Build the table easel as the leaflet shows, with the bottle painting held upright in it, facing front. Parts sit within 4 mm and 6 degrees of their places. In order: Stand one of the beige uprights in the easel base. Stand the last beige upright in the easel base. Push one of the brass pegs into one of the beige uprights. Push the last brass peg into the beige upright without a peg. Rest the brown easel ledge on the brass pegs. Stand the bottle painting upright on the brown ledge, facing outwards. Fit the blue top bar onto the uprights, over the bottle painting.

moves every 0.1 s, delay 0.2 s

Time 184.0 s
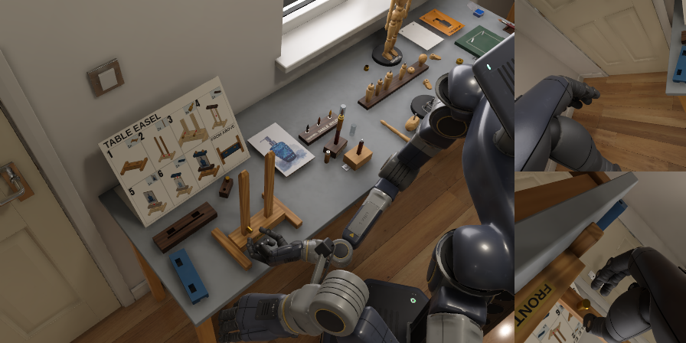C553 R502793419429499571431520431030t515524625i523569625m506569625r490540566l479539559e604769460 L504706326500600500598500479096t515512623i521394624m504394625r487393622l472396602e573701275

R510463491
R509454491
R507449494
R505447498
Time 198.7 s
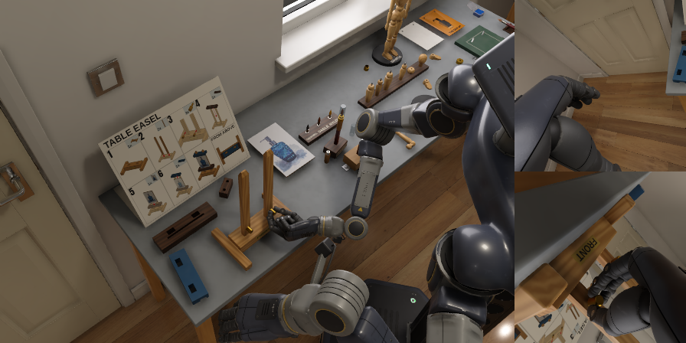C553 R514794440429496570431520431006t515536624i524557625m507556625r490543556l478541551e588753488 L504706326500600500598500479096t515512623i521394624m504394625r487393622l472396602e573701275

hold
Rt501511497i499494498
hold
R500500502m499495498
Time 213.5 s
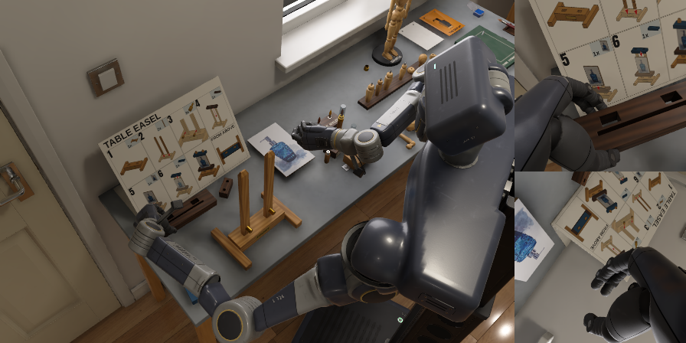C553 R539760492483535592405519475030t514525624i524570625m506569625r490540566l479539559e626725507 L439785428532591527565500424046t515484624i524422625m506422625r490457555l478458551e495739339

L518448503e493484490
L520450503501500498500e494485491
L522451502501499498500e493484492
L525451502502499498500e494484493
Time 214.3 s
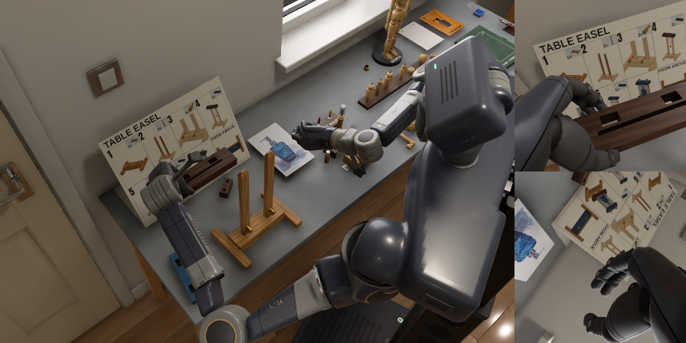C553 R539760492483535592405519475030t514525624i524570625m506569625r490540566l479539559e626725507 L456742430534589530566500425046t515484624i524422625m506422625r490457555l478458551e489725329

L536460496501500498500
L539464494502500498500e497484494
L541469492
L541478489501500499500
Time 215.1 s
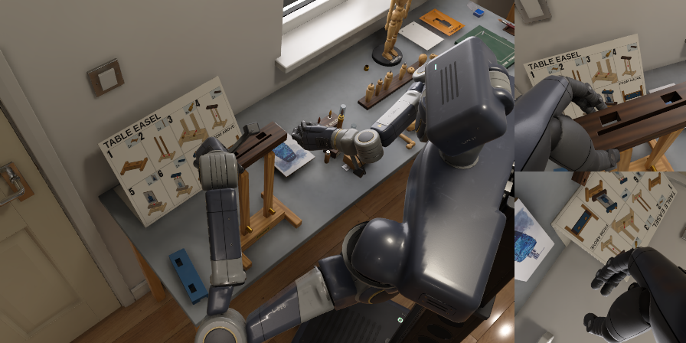C553 R539760492483535592405519475030t514525624i524570625m506569625r490540566l479539559e626725507 L488716426536587533567500426046t515484624i524422625m506422625r490457555l478458551e487714323

L505506497500500499500
L503503499
hold
hold
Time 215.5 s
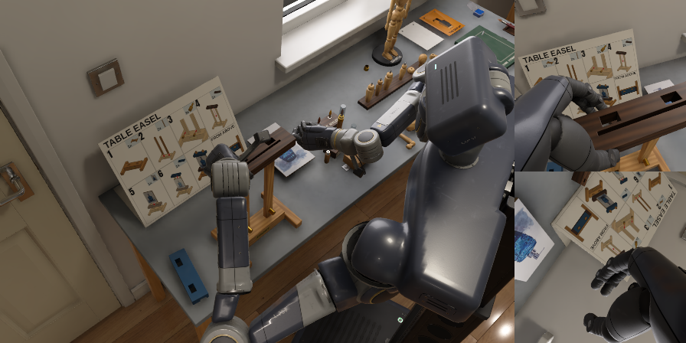C553 R539760492483535592405519475030t514525624i524570625m506569625r490540566l479539559e626725507 L492719424537587533567500426046t515484624i524422625m506422625r490457555l478458551e489717321

hold
L500500499
L500502499
L501504499
L501506499
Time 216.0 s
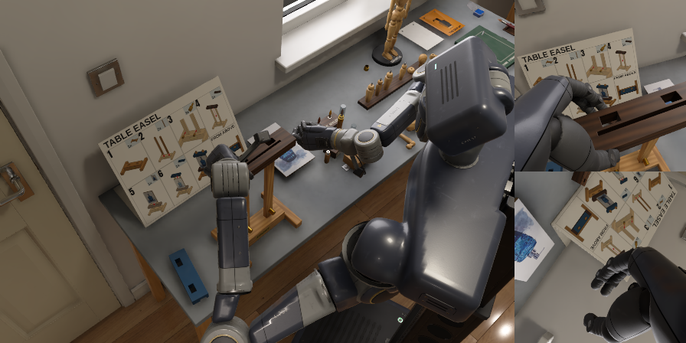C553 R539760492483535592405519475030t514525624i524570625m506569625r490540566l479539559e626725507 L492720424537587533567499426046t515484624i524422625m506422625r490457555l478458551e489717321

L501507499
L501508499
L501509499t504455483i497525494m500523493
L501510499
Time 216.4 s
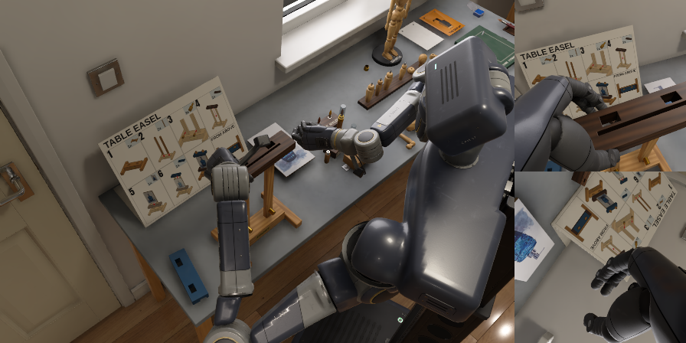C553 R539760492483535592405519475030t514525624i524570625m506569625r490540566l479539559e626725507 L492723424537587533567499426046t515484624i524422625m506422625r490457555l478458551e490719320

L501512499
L501516499
L501519499
L501522499500499501500e508511496
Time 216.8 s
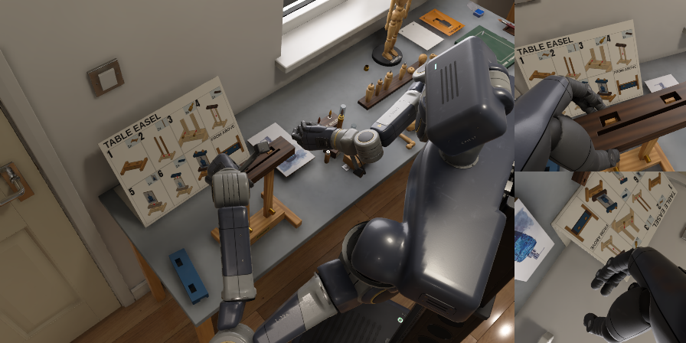C553 R539760492483535592405519475030t514525624i524570625m506569625r490540566l479539559e626725507 L492728424537587533567500426046t515484624i522422625m506422625r490457555l478458551e492723319

L501525500499499501500
L501527500
L501531499499500501500
L501533499
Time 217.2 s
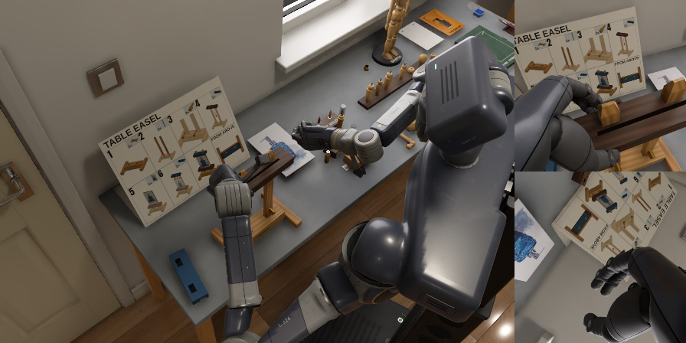C553 R539760492483535592405519475030t514525624i524570625m506569625r490540566l479539559e626725507 L493739424536587532567499426046t515484624i522422625m506422625r490457555l478458551e496729318

L501534499499500501500e514516495
L501535499e514515495
L501535500500500501500e515516497
L501534500500500501500e515516498
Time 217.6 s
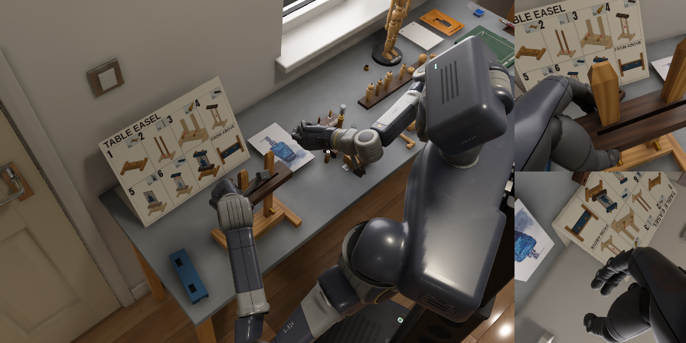C553 R539760492483535592405519475030t514525624i524570625m506569625r490540566l479539559e626725507 L493754424535588531567499426046t515484624i522422625m506422625r490457555l478458551e502737316

L501533499e515515498
L501533499e515514498
L501532499e514511499
L501529499
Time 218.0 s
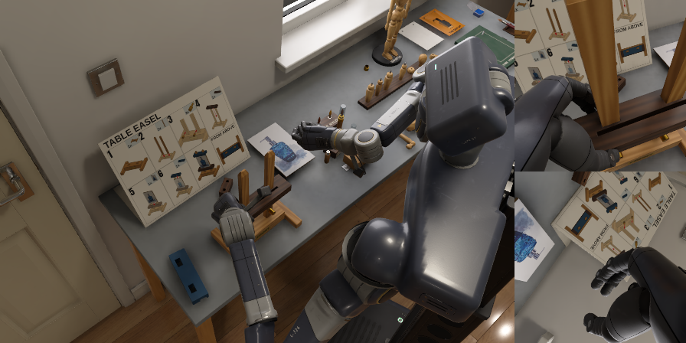C553 R539760492483535592405519475030t514525624i524570625m506569625r490540566l479539559e626725507 L493770425534589531567500426046t515484624i522422625m506422625r490457555l478458551e509744315

L501524499
L501519499
L500514499501500499500
L499510499502500498500
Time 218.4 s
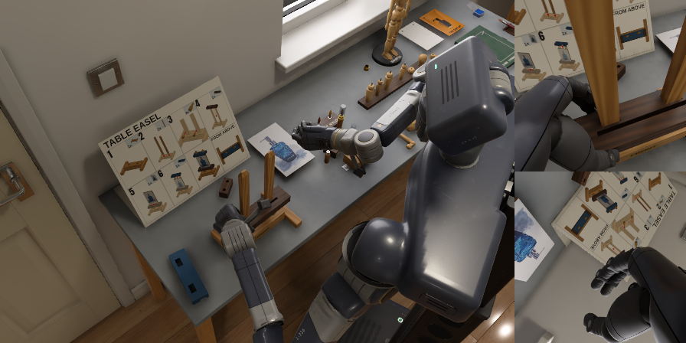C553 R539760492483535592405519475030t514525624i524570625m506569625r490540566l479539559e626725507 L493783424534589531567500426046t515484624i522422625m506422625r490457555l478458551e515749314

L500506499502500498500
L500503498502500498500
hold
hold
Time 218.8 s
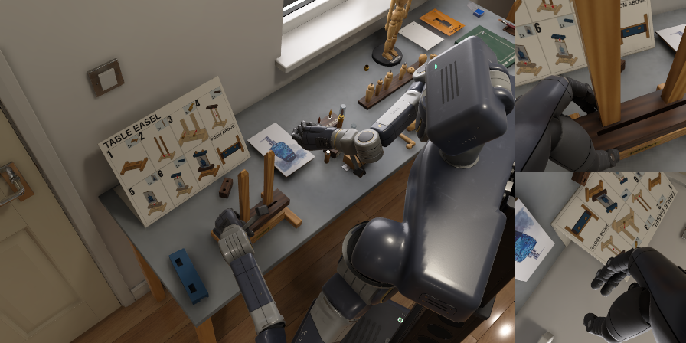C553 R539760492483535592405519475030t514525624i524570625m506569625r490540566l479539559e626725507 L492787424536587532567500426046t515484624i522422625m506422625r490457555l478458551e517750314

hold
hold
L501500499t502476495i499513498m500512498
Lt499500500i500501500m500501500
Lt500501500i500499500m500499500
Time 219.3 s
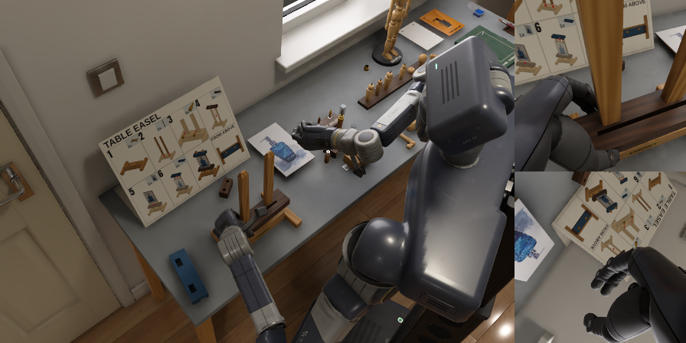C553 R539760492483535592405519475030t514525624i524570625m506569625r490540566l479539559e626725507 L492787424537587533567500426046t515484624i523422625m506422625r490457555l478458551e518751314

Lt500502500i500497500m500497500
Lt500502500i500496500m500496500
Lt500509499i500492500m500493500r500501502l500501501
Lt500513499i500488500m500488500r501504503l501503503
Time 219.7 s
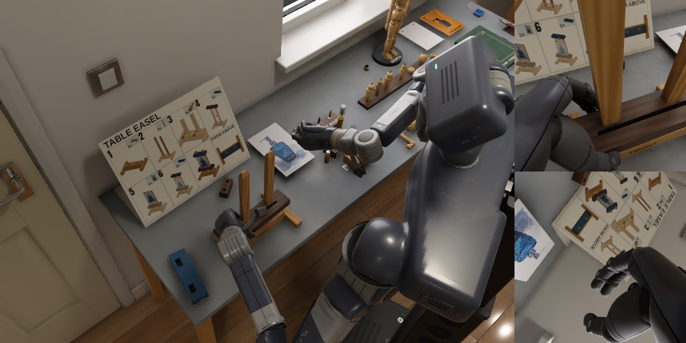C553 R539760492483535592405519475030t514525624i524570625m506569625r490540566l479539559e626725507 L493787424537587533567500426052t515487625i523419626m506419625r490457555l478458551e518751314

Lt500509500i501492500m500492500r500501505l500501504
Lt500503501i501498500m500497500r500501504l500501503
Lr500499505l500499504
L500498499t500499500l501501504
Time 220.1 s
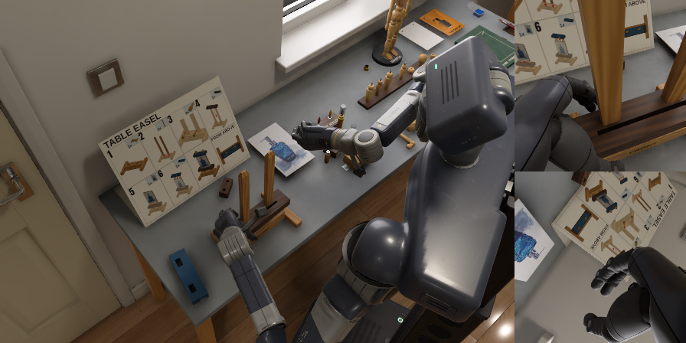C553 R539760492483535592405519475030t514525624i524570625m506569625r490540566l479539559e626725507 L493787424537587533567500426075t515498624i523408626m506409625r490459560l478460554e518751314

L498496497r500499503l501501504
L495492494r500500502
L491487491
L489484489t500499500r500501501
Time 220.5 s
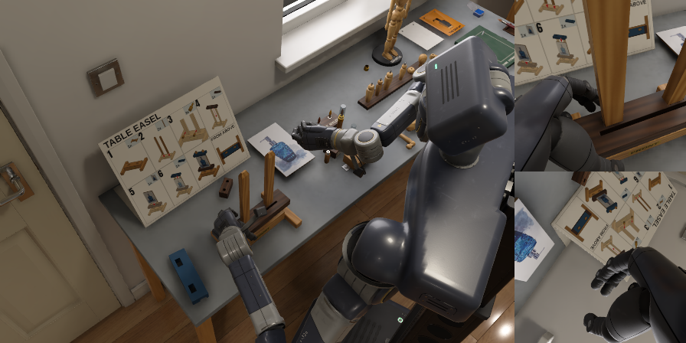C553 R539760492483535592405519475030t514525624i524570625m506569625r490540566l479539559e626725507 L492786423537587533567500426073t515497625i524410626m506409626r490459564l479461559e518750313

L489483488
L491485490
L493490493e494491495
L496494496e495494497
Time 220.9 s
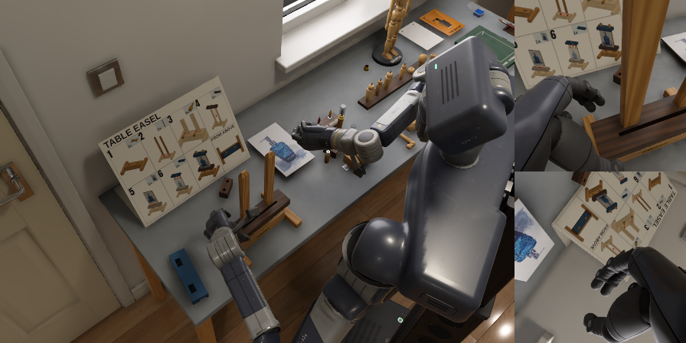C553 R539760492483535592405519475030t514525624i524570625m506569625r490540566l479539559e626725507 L487780419537587534567500426072t515497624i524410626m506409626r490459566l479461560e516747311

hold
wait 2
Lt500501500i500499500
Lt500504500i499495500m500498500r500500503l500500501
Lt500509500i498491500m499492500r499499525l501502514
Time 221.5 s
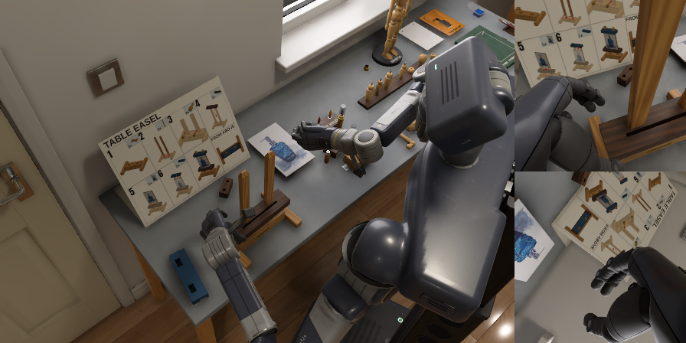C553 R539760492483535592405519475030t514525624i524570625m506569625r490540566l479539559e626725507 L485777418537587533567500426072t515497624i524409626m506409626r490460566l479461560e514745309

Lt500513499i498490500m498487500r497474550l499490538
Lt500511498i498490498m498488499r496441549l493458546
Lr499442527l492438526
Lm500497500r501467506l495451504
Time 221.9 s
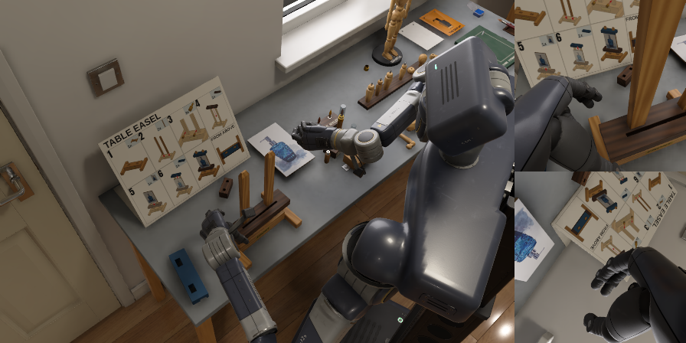C553 R539760492483535592405519475030t514525624i524570625m506569625r490540566l479539559e626725507 L485777418537587533567500426095t515509624i522398625m505399626r488447608l479459590e514745309

Lr501485498l499474493
Lr500492498
Ll500495497
Ll500498499
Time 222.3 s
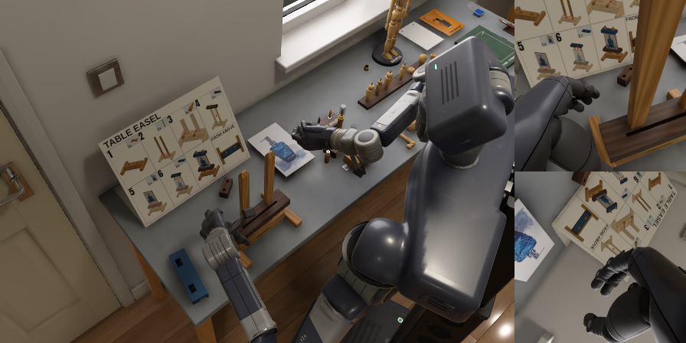C553 R539760492483535592405519475030t514525624i524570625m506569625r490540566l479539559e626725507 L485777418537587533567500426096t515512623i521394624m504394625r488397623l472398604e514745309

hold
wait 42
R505496502t501501500i500498500m500499500 L499496497499502502500t500492502i500507502m500503500r500503500l500502501
R510491505t501505499i500499500r500500499 L497492494497505503500t500482502i500517502m500511500r500512500l501509504
R518483508t500501500i500499500r500501500 L494486491496509505500i500515501m500512500r500512500
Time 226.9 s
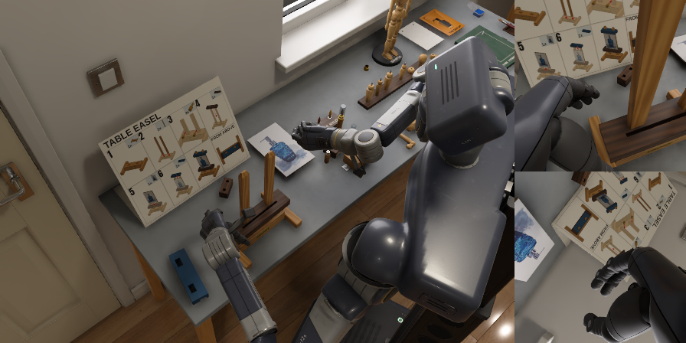C553 R539760492483535592405519475030t514525624i524570625m506569625r490540566l479539559e626725507 L485777418537587533567500426096t515512623i521394624m504394625r488394622l472396602e514745309

R526477511 L493482488495512507500t500488500i500510500m500512500r500512500
R528474517500500499500 L495479486495514508500t500490500i500509500m500512500r500512500l500507503
R523476523500501497500t500499500 L497478485495515508500t500488500i500511500m500512500r500512500l500514503
R509485528500502494500 L500478483495515508500t500488500i500510500m500512500r500512500l500519502
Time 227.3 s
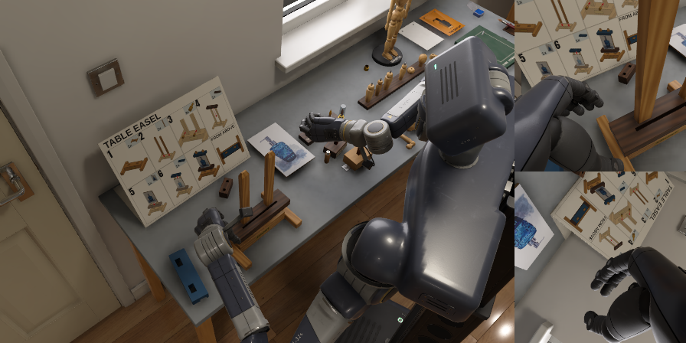C553 R545755495483535592405519475026t515527624i524568625m506568625r490540566l479539559e637715507 L483773414535590526560500420073t515496625i521410626m504405625r488406622l473404606e509738308

R492496531499503490500e484465510 L503478482494515508500t500490500i500511500m500512500r500512500e490477493
R478507530498504487500e458475521 L507479482495515508500t500491500i500512500m500512500r500512500l500511500e493477492
R469515527496506485500 L511480483495515508500t500496500i500507500m500505500r500505500l500506500
R467520523493507486500 L515481484495515508500t500497500i500504500m500506500r500505500l500504500
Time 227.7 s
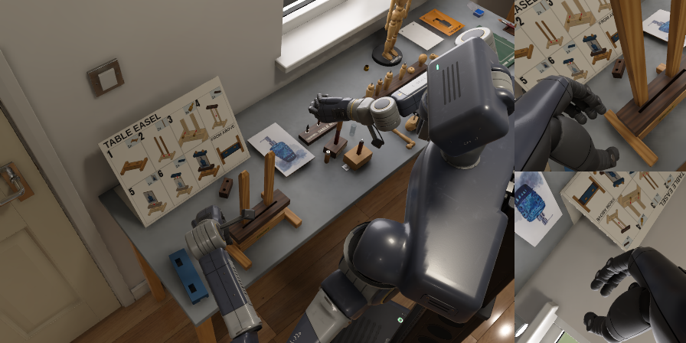C553 R551747508489537592407528477028t515526624i524568625m506568625r490541566l479539559e643696507 L482762406526596509537498407042t515481625i521424626m504423626r488423622l473423609e504729305

R467523520490507488500 L520483486495515508500t501497499i500503499m500502499
R468525518488508491500 L523486489496516508500t501489497i500507498m500504499l500501500
R469526517486508494500 L524488492496516508500t500499500i501500500m500501500
R471527517485507497500e472512502 L527491495496515508500i500498501
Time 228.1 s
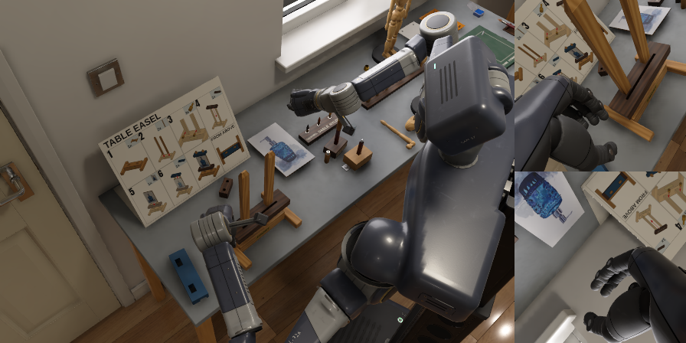C553 R536756519507546588413545483028t515526624i524568625m506568625r490541566l479539559e619693514 L488754399514599496515494401028t515475625i521433626m504431625r488431622l472430609e503721302

R473527516484507500500e476514500 L529493499496515508500e491487504
R476526514484507502500 L530496503496516508500i500499500e488488508
R479526512485507504500 L530498506497516508500e486489514
R482527511485507506500 L529500508497515508500
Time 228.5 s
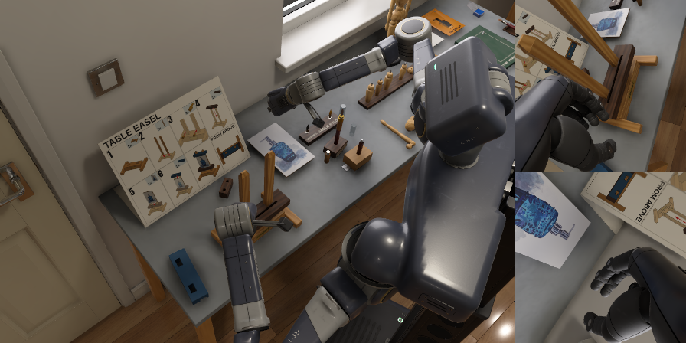C553 R523769526520564574414547483028t515526624i524568625m506568625r490541566l479539559e605698515 L498750396499599489492489401026t515473624i521433626m504432625r488432622l472430609e501716302

R485528510486507507500 L527502510497515508500
R488528508488506506500 L526503512497516508500
R490528506491504505500 L524504513497516508500
R493525504495502504500 L523506516497515508500
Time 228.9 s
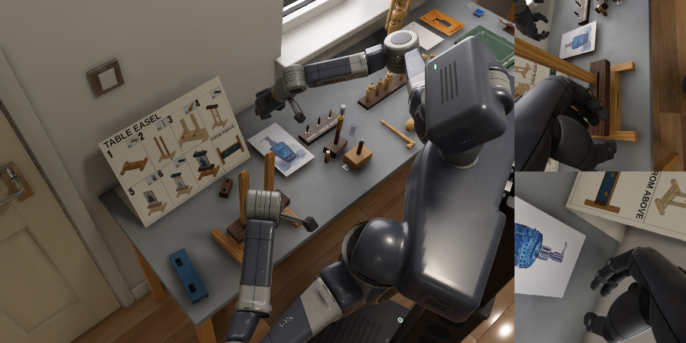C553 R514782531522580555409537483028t515526624i524568625m506568625r490541566l479539559e600708514 L510750400483598486471481406026t515474624i521433625m504432625r488432622l472430609e493712310

R496522501 L523507517498515508500
R498514500e494506498 L522507518498516509500e486490544
R500508500 L521508518498516509500e488490545
L519508518498516508500e493492545
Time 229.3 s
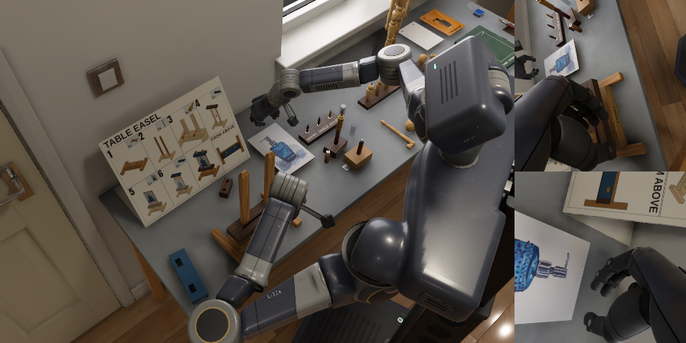C553 R510794532520586546406531483028t515526624i524568625m506568625r490541566l479539559e598717511 L520753407468594487452472417026t515474624i521433625m504432625r488432622l472430609e485708327

L517508518498516508500
L516509519498516508500
L516510520499515508500
L516511521499515508500
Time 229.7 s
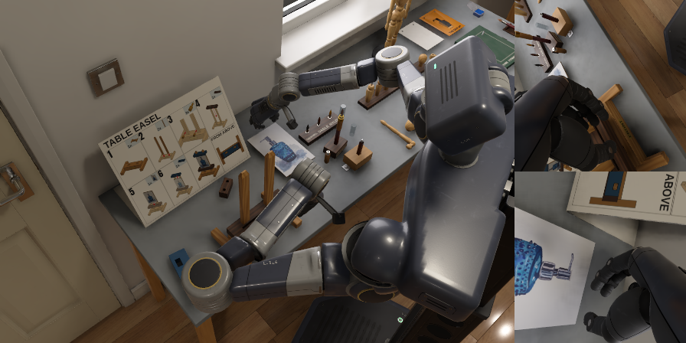C553 R510796533520586547406531483028t515526624i524568625m506568625r490541566l479539559e597717511 L527756416453588493438461432026t515474624i521433625m504432625r488432622l472430609e481704347

L515511521498516508500
L513510522499516508500
L512510522499516508500e511495534
L512511520499516509500
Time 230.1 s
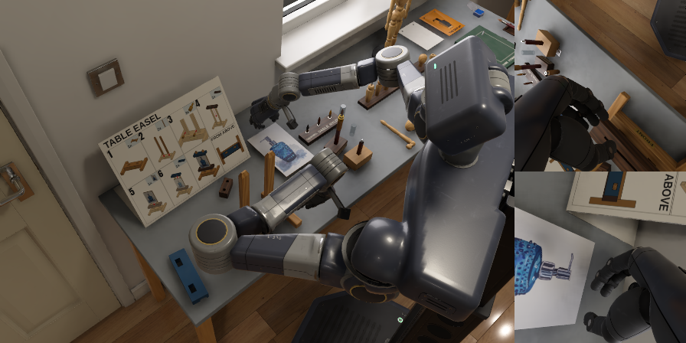C553 R510796533520586547406531483028t515526624i524568625m506568625r490541566l479539559e597717511 L533761426442581503429451450026t515474624i521433625m504432625r488432622l472430609e483703367

L510510519499516509500
L509510520499516508500
L508511521499516508500
L508512521499516508500
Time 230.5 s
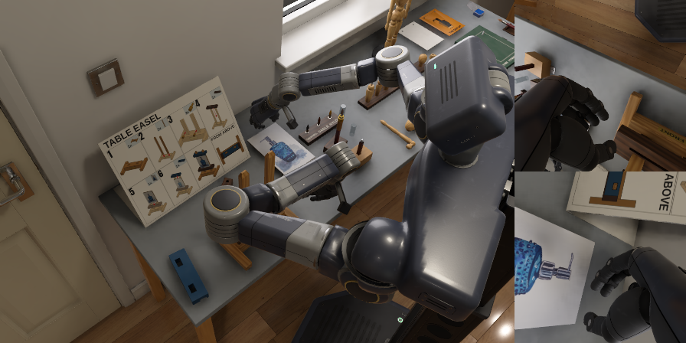C553 R510796533520586547406531483028t515526624i524568625m506568625r490541566l479539559e597717511 L538766437434573517426440469026t515474624i521433625m504432625r488432622l472430609e488701382

L508512522499516508500
L507511522500516509500e514497520
L506511521500515509500
L505510521500515508500
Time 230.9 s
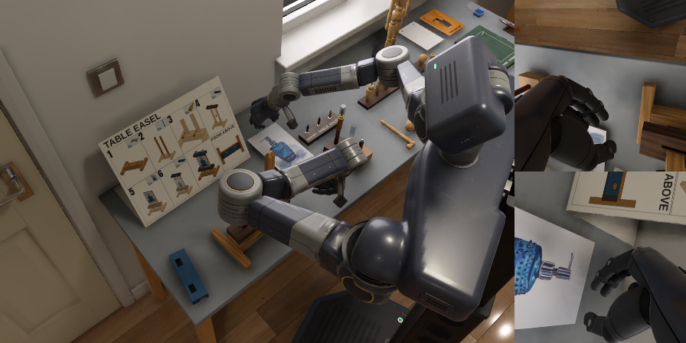C553 R510796533520586547406531483028t515526624i524568625m506568625r490541566l479539559e597717511 L541771448431565532429430489026t515474624i521433625m504432625r488432622l472430609e495702392

L504511520499516508500
L503512521499516509500
L502512523500516509500
L502511523500516509500
